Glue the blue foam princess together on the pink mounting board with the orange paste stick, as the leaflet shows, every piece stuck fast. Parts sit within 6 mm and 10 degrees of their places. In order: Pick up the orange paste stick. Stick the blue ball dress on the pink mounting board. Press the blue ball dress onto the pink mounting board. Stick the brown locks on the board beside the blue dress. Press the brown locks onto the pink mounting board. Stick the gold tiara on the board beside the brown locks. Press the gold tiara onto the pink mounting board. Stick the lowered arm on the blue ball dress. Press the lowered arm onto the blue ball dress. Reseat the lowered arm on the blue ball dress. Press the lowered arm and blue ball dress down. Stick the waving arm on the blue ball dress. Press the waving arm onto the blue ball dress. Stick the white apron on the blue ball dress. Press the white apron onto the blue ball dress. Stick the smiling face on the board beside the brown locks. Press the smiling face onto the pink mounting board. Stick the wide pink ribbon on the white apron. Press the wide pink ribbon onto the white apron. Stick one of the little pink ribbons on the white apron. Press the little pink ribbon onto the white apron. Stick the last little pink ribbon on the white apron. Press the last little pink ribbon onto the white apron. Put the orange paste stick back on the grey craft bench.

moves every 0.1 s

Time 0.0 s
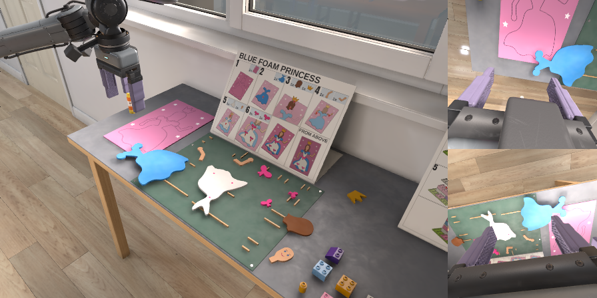C537 R440603422500600500425500566094e475520361 L416624485500600500575500434094e329590473

hold
hold
Le500500506
hold
Le500499509
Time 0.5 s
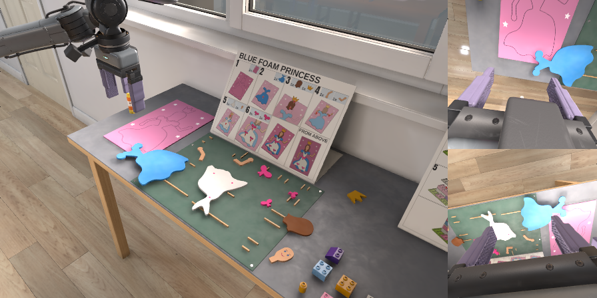C537 R440603422500600500425500566094e475520361 L416624485500600500575500434094e329590474

hold
hold
hold
B501499501
B506496505
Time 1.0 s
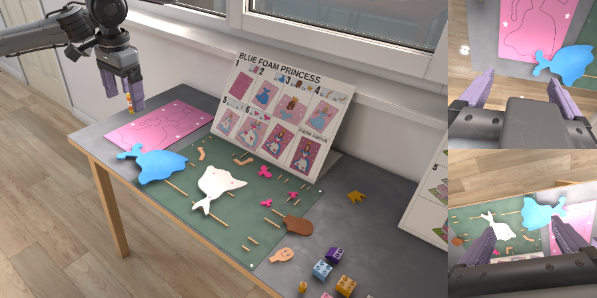C537 R440603422500600500425500566094e475520361 L416624485500600500575500434094e329589476

B515489512
B525482519
B533477526
B540472532
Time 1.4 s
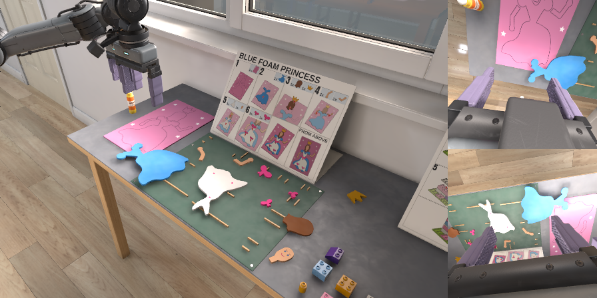C537 R452603430500600500421500562094e490520371 L424624492500600500579500438094e337590478

B546468536
B550465539
B553464541
B554464542
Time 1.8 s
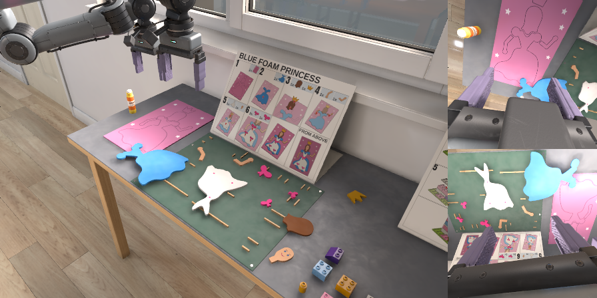C537 R472603447500600500415500553094e520520396 L439624505500600500585500447094e356590484

B553464542
B550466539
B545469535
B538473531
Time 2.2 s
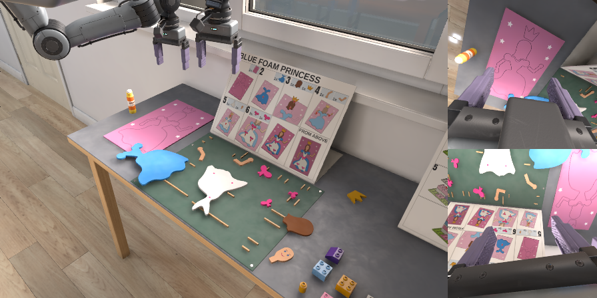C537 R495603470500600500409500543094e548520425 L454624525500600500590500457094e374590493

B531478525
B523484519
B514490511
hold
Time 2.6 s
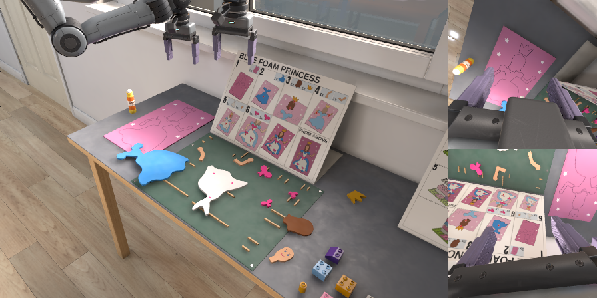C537 R506603486500600500407500536094e560520440 L462624537500600500593500464094e382589497

hold
hold
hold
hold
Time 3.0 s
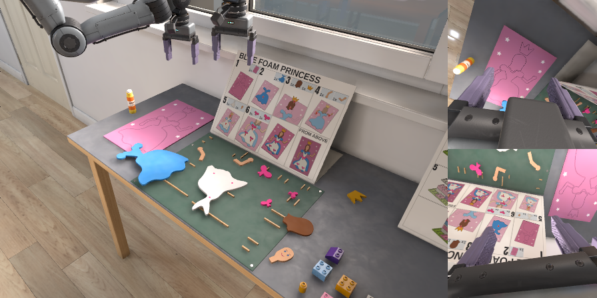C537 R506603485500600500407500536094e560520440 L461624536500600500593500464094e382590497

hold
hold
R493503504500497500468 L492501501503501500461
R483507508500494500500e497504528 L483501503508502500500
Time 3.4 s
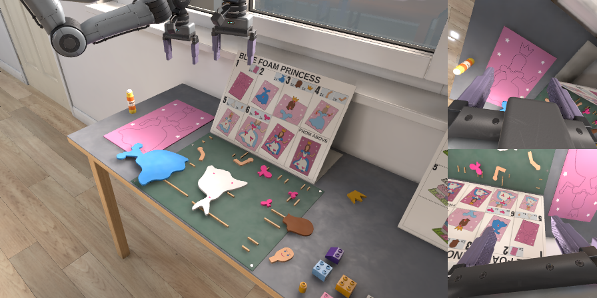C537 R505604486500600500406500534094e560520442 L460624536500600502593501464094e381590498

R468512515500490500500e493503551 L467502506516503500500
R458516521500485500500e486502569 L455503508522504500500
R450520525500482501500e475497580 L446504508522507499500
R448521526500482500500e464493584 L443503507519510498500
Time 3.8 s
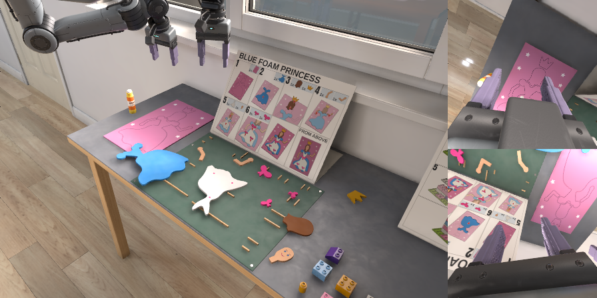C537 R488611494500600500401500514062e553521470 L442625539502595530591511459063e354589509

R449521526500481500500e455500575 L442504505516511498500
R449520525500481500500e455512559 L443504505513512499500
R452519523500483501500e456516545 L448503504509512499500
R457517521500485501500 L454503503506512499500
